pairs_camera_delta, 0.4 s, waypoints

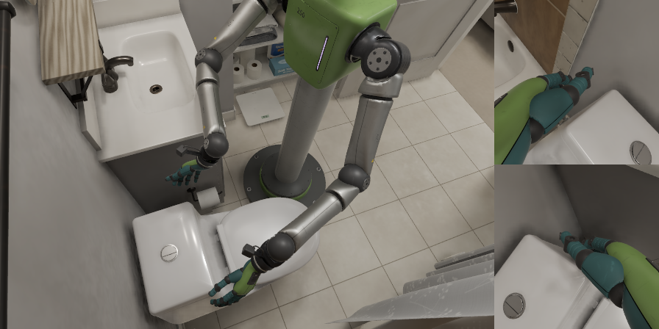R -205 92 1021, -21 94 25, -58 -33 74, 17, tips 69 88 87, 30 115 117, 5 124 124, -19 117 118, -43 99 102. L -81 331 893, -76 7 65, 13 -96 26, 17, tips 69 -87 86, 30 -116 117, 6 -124 124, -19 -116 118, -43 -99 102. Camera 1364, 3 -47 -88

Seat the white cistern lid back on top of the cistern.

R: position x=+23 y=-25 z=-32 rotation rx=-0.5 ry=-0.2 rz=-0.3 grip=-1 thumb thumb_x=+0 thumb_y=+0 thumb_z=+0 index index_x=+0 index_y=+0 index_z=+0 middle middle_x=+0 middle_y=+0 middle_z=+0 ring ring_x=+0 ring_y=+0 ring_z=+0 little little_x=+0 little_y=+0 little_z=+0 | L: position x=+24 y=-25 z=-32 rotation rx=+0.4 ry=+0.2 rz=+0.6 grip=-1 thumb thumb_x=+0 thumb_y=+0 thumb_z=+0 index index_x=+0 index_y=+0 index_z=+0 middle middle_x=+0 middle_y=+0 middle_z=+0 little little_x=+1 little_y=+0 little_z=+1
